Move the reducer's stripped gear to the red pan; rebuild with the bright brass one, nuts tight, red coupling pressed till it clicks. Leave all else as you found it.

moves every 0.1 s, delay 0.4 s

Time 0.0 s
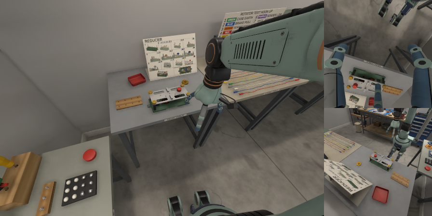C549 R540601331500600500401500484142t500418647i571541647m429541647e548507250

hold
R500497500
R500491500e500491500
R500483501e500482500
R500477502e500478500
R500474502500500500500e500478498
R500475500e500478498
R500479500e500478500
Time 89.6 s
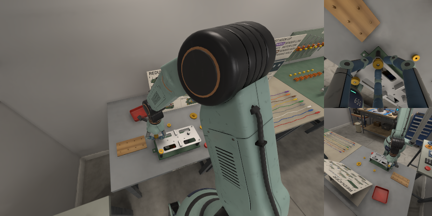C549 R491657334500600499588500547031t500477646i520512647m480512646e521524293

R500500500500534500500t500504500i499499500m504497500
R500500500500512500500t500499500i501500500m504497500
Rt500503499i496498498m503497498
Rt500508497i489494495m509494495
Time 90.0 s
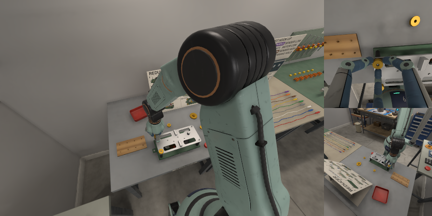C549 R491657334501600499592499461025t500480646i517510646m482511646e521524293

R500500501500496500500t500508497i490495496m507494496
R500500500500475500500t500508496i490494495m509493495
R500500500500453500500t500508496m510493494
R500500500500443501500t500509496i491492495m511493494
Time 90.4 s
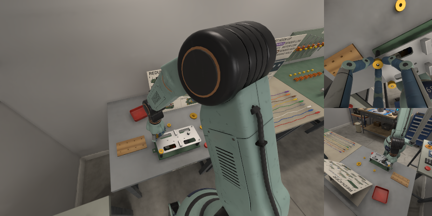C549 R491657334500600498576499435022t500480647i517510646m485510647e521524293

R500500500500442501500t500510495i489491494m512493493
R500499500500441501500t500512495i488490493m514492492
R499499500499441500500t500512494i487490492
R500500500499442500500i487489492m514491492
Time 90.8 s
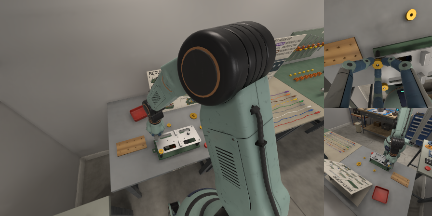C549 R491657334501600498595499468020t500482646i514510646m485509646e521524293

R500499499500442501500
R500499499500441501500
R500500499500441500500
R500499499499441500500
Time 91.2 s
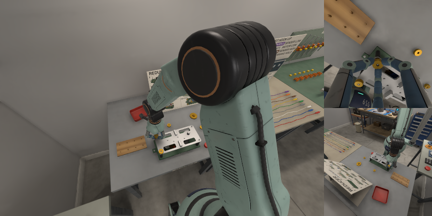C549 R491657334501600498585500553019t500482646i514509646m485509646e521524293

R500499499499442501500
R500500499499442501500i488488493
R501499499500441500500
R501499499500441500500
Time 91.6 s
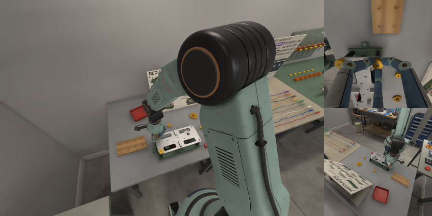C549 R491657334501600499501501600019t500482646i514509646m485509646e521524293

R501500499499441501500
R501500499499442501500
R501499500500442500500
R501499500500441500500
